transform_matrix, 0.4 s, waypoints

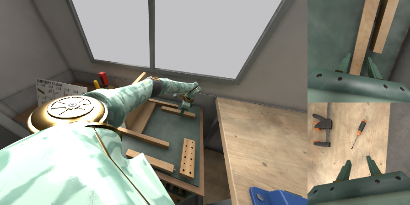R 654 -317 329, 35 -25 -90, -60 -80 -1, 46. L 590 371 46, -7 12 -99, 82 57 1, 46. Base. Head 54 42. Camera 120 68 600, 43 61 -67, 81 -58 0
right matrix: 0.721 -0.600 0.348 0.654 -0.546 -0.800 -0.250 -0.317 0.428 -0.010 -0.904 0.329; gripper: 0.046
left matrix: -0.566 0.821 -0.070 0.590 0.812 0.570 0.121 0.371 0.140 0.012 -0.990 0.046; gripper: 0.046
base: 0.000 0.000 0.000
head: 0.950 0.730

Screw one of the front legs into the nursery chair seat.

right matrix: 0.720 -0.600 0.348 0.654 -0.546 -0.800 -0.250 -0.317 0.428 -0.010 -0.904 0.330
left matrix: -0.566 0.822 -0.067 0.589 0.813 0.570 0.122 0.371 0.139 0.014 -0.990 0.027
